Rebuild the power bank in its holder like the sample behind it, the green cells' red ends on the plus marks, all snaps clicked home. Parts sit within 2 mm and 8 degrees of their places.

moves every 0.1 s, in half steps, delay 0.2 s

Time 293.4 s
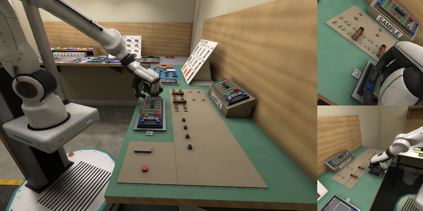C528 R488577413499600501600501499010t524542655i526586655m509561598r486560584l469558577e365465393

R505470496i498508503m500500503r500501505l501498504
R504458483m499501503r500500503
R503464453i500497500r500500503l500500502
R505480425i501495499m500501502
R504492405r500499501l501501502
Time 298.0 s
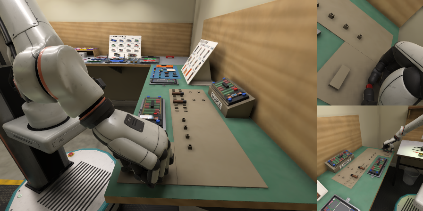C528 R493582313500600502600501497001t524550654i526581656m509562603r486557592l470555583e395471371

R504438530i500497499m500500495r500500496l501501497
R508452559r500501496l501501497
R511474585m500501496l500501497
R512496599r499501498
R512504605r499502498
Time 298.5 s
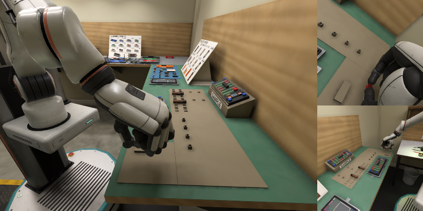C528 R494568325500600501600500496000t524550654i526581656m509562596r487557586l470557577e387467381

R511504603
R511504603
R512504602
R512506599
R510510590
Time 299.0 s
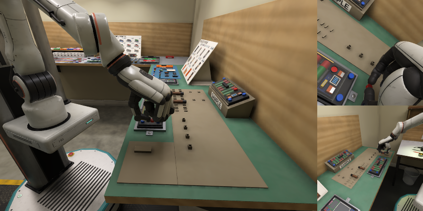C528 R496569354499600500600501496000t524550654i526581656m509563595r486559584l470557576e379465390

R507516567
R505518537
R503512513
hold
R500502497
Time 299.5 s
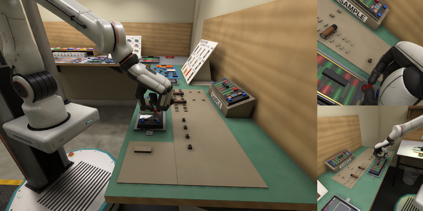C528 R498571370499600500600501496000t524550654i526581656m509563595r486559584l470557576e376465393

hold
R500504497
R503510497500498500500
R502512499
R500514497
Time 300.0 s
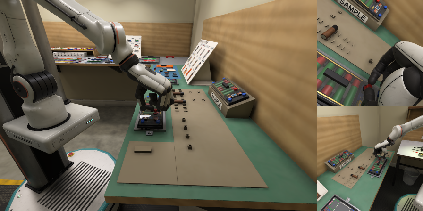C528 R498572370499600501600501497000t524550654i526581656m509563595r486559584l470557576e376465392

R500510497
hold
hold
Rt501502500
Rt500501500i500499500
Rt500499500i500501500
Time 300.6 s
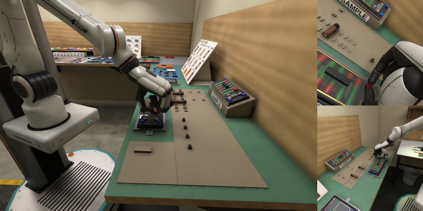C528 R498573370499600501600501497000t524550654i526581656m509563595r486559584l470557576e377465392

Ri500502500
Rt500498500i500502500
Rt500497500i500503500
Rt500497500i499503500m500500501r500500501
Rt500499500i499504500m500499505r500498504l500498503
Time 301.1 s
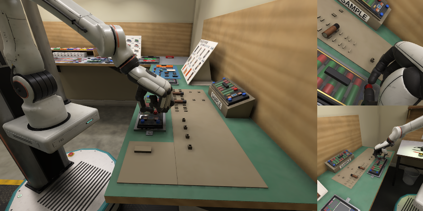C528 R498573370499600501600501497003t524548654i526583657m509563595r486559584l470557576e377465392

Rm500499508r500497505l501497504
Rm500500503r500498505l501498504
Rm499500503
R500494497m499500503r500500503l501500502
R500484497r500500503l500500502
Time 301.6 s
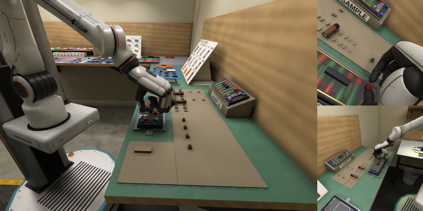C528 R498573370499600501600501497006t524547654i525587657m509562601r486556589l470555580e377465392

R502486496m500500503l500500502
Rr500501502l500501502
Rm500501502
hold
Rl500500501
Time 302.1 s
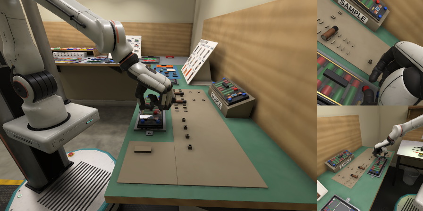C528 R498570370499600501600501497006t524547654i525588657m509561604r486557593l470555584e376465393

hold
hold
hold
hold
Rt501504500i501494499
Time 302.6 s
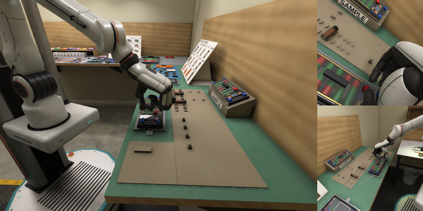C528 R498570370499600501600501497007t524547654i525588657m509562605r486557594l469555585e376465393

hold
Rt500504500
Rt500503500i501495500
hold
Rt500503500i500496500
Rt500503500i500495500
